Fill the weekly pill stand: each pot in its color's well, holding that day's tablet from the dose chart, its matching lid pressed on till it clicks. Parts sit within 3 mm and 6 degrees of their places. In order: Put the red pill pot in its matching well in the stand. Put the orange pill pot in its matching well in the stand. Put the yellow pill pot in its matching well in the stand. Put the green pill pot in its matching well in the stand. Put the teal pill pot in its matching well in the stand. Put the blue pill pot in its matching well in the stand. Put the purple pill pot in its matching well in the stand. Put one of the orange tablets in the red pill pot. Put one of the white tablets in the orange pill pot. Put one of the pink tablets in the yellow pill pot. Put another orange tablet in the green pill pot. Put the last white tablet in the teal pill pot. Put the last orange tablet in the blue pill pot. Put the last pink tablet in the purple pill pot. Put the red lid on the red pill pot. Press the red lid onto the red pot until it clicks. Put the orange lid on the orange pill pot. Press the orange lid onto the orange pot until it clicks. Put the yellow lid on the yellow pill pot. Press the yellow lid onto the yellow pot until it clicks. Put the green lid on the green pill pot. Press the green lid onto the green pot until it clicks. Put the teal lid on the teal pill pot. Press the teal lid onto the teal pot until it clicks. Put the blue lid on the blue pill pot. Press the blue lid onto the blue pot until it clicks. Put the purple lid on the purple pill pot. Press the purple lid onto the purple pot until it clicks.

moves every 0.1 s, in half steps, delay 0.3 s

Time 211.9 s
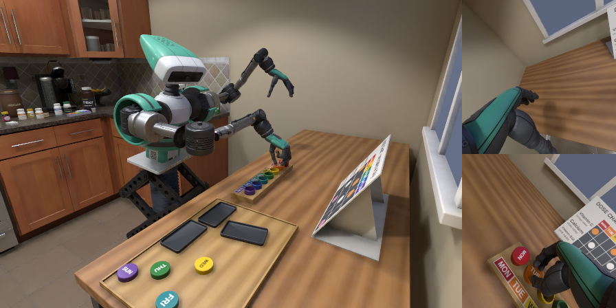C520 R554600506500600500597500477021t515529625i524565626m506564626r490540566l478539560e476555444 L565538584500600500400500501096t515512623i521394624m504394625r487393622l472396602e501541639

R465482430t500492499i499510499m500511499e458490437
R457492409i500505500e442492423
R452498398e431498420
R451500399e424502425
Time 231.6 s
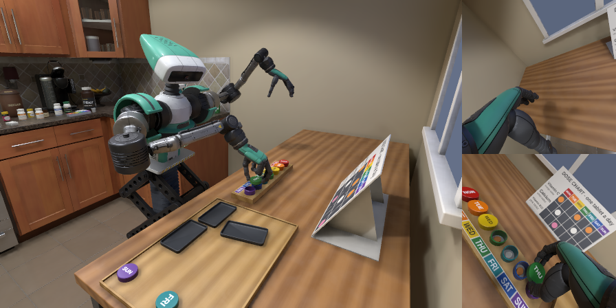C520 R526597460499600500597500477038t515520624i524573625m507574625r490543556l478542551e436555410 L565538584500600500400500501096t515512623i521394624m504394625r487393622l472396602e501541640

R527504542i499493499
R514500522t501512498i499494499m500494498
Rt501509499i500496500m500495499
hold
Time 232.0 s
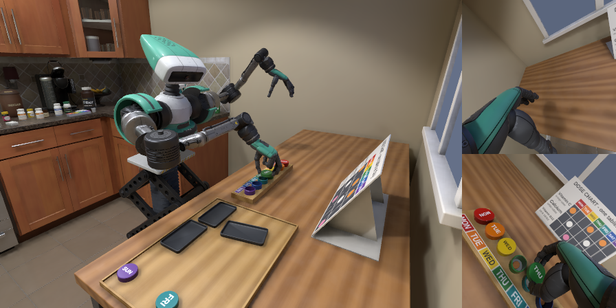C520 R537598476499600500597501476038t515521624i524573625m506574625r490543556l478542551e454556419 L565538584500600500400500501096t515512623i521394624m504394625r487393622l472396602e501541639

hold
Ri499495499
hold
hold
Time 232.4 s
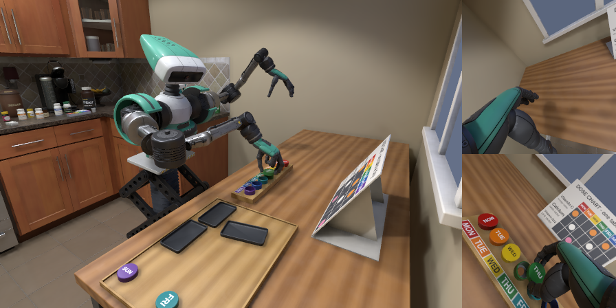C520 R539598479500600500597500476038t515520624i524573626m506574625r490543556l478542551e457556421 L565538584500600500400500501096t515512623i521394624m504394625r487393622l472396602e501541639

R503506524
R508512542
R506512532
R502510511
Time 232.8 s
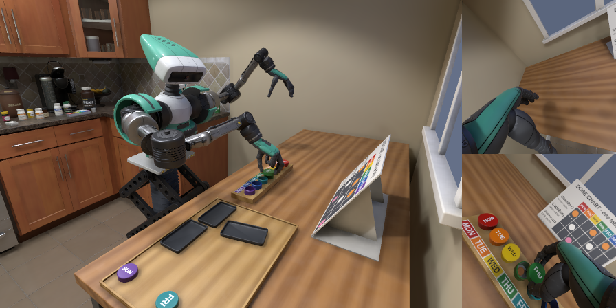C520 R539598479500600500597500476038t515520625i523573625m506574625r490543556l478542551e457556421 L565538584500600500400500501096t515512623i521394624m504394625r487393622l472396602e501541639

R500508500
R499508498
R500506500
R500506500t500508499i500497499m500497499
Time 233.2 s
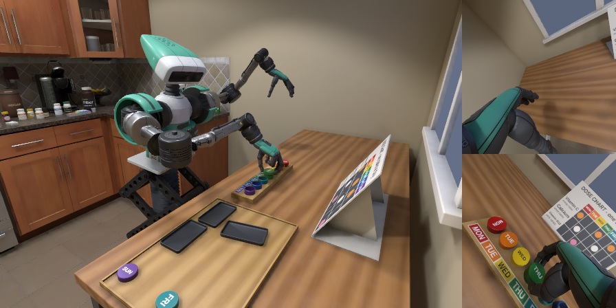C520 R540601485500600500597500476038t515520625i523573625m506574625r490543556l478542551e460558425 L565538584500600500400500501096t515512623i521394624m504394625r487393622l472396602e501541639

Rt500503500i500499500m500499500
Rt500499500i500501500m500501500
Rt500499500i500501500m500501500
Rt500498500i500502500m500502500
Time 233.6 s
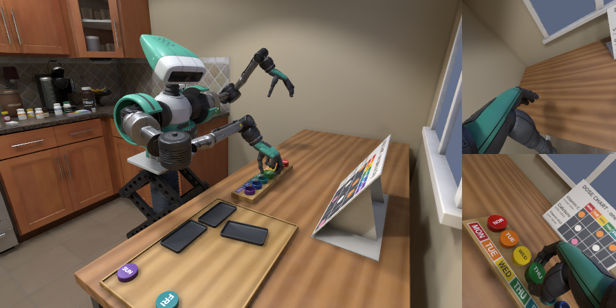C520 R540603485500600500597500476038t515520625i523573625m506574625r490543556l478542551e460558425 L565538584500600500400500501096t515512623i521394624m504394625r487393622l472396602e501541639

Rt500498500i500503500m500503500
Rt500496500i500504500m500504500
Rt500497500m500502500r500499502l501498502
Rr500498506l501497503
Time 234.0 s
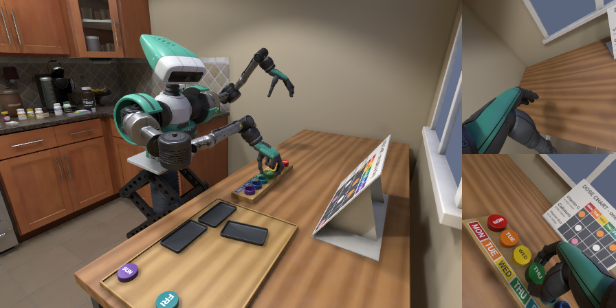C520 R540603485500600500597500476043t515518625i524575625m506576625r490543556l478542551e460558425 L565538584500600500400500501096t515512623i521394624m504394625r487393622l472396602e501541639

Rr500499505l500498505
Rr500499503l500499504
Rr500500502
Rr500500502l501500502
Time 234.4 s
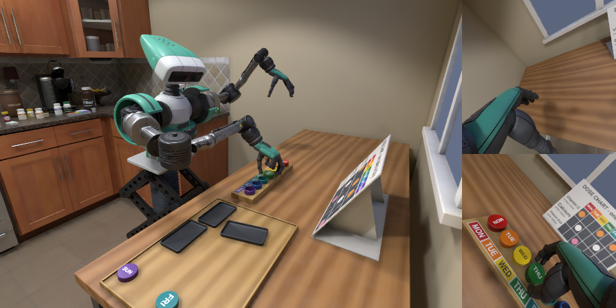C520 R540603485500600500597500476049t515515625i524578625m506579625r490541560l479539554e460558425 L565538584500600500400500501096t515512623i521394624m504394625r487393622l472396602e501541639

Rr500500502
Rr500500502l501500502
R498496501r500500502
R498484501
R500474500t500504500i500497500m500497500r500499502l500500501
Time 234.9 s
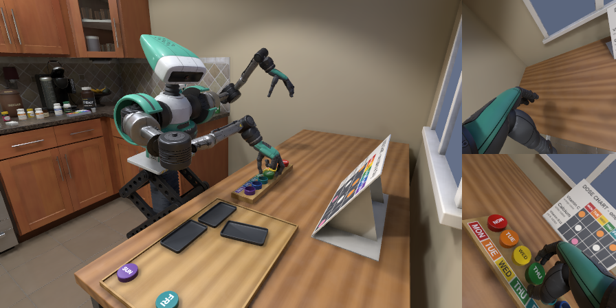C520 R540603485500600500597500476049t515515625i524578625m506579625r490541564l479539558e460558425 L565538584500600500400500501096t515512623i521394624m504394625r487393622l472396602e501541639

R499480498t500509500i500492500m500491500r500499501
R496492498t500513500i500488500m500488500
Rt500512500i500488500m500488500
Rt500510498i499495499m500495499r500500499l500501499
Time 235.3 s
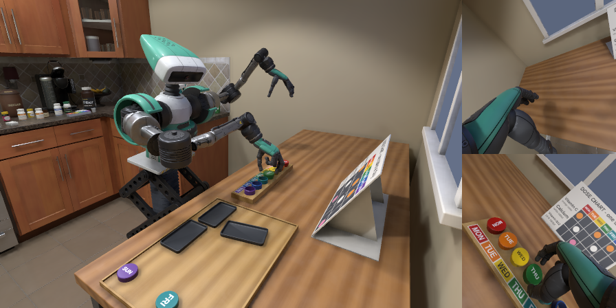C520 R540599485500600500597500476046t515516625i524577625m506577625r490540566l479539559e460557425 L565538584500600500400500501096t515512623i521394624m504394625r487393622l472396602e501541639

Rt500501500i500498500m500498500r500501500l500501500
Rt500504498i500497499m500497499r500501500
Rt501516495i499490498m500491497r500500498l501500499
R500502500t500501500i500499500m500499500r500499500l501500500
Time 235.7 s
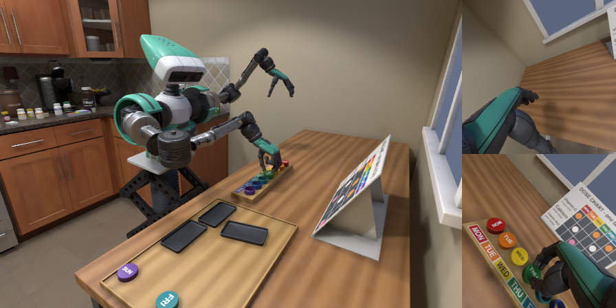C520 R540599485500600500597500476019t515531624i523565625m506565625r490540566l478539559e460557424 L565538584500600500400500501096t515512623i521394624m504394625r487393622l472396602e501541639

R500506500t501509498i499496499m500496499r500500499l500500499
R500508500t499491503i501504502m500504502r500500501l500500501
R500514500i501503501r500500501
R500522500e501500502
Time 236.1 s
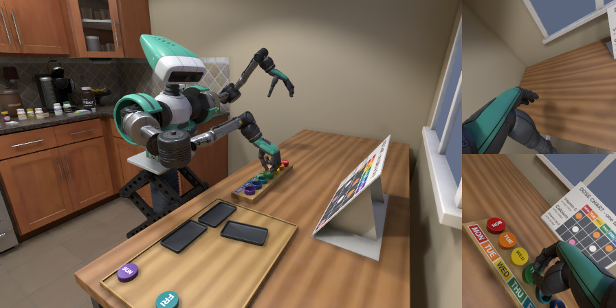C520 R540599485500600500597500476008t516537622i523560624m506560624r490540565l479539559e460557424 L565538584500600500400500501096t515512623i521394624m504394625r487393622l472396602e501541639

R497526499498500501500t500495501e498504501
R497532499t500495501i501504501m501503501e498512501
R499532498t500494501i501505501
Rt500493502m501504502
